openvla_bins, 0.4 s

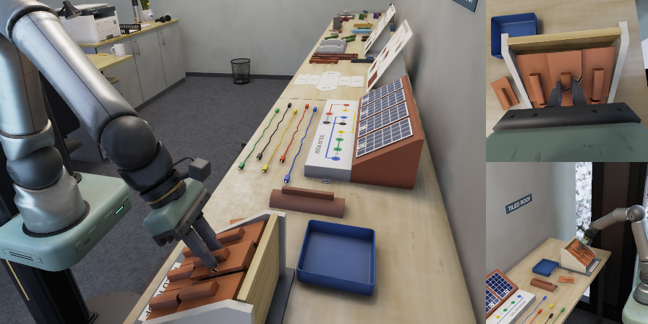R -50 151 564, 52 81 28, -31 49 -82, 19. Camera 542, -6 -87 -49

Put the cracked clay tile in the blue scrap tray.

115 79 114 131 126 136 1
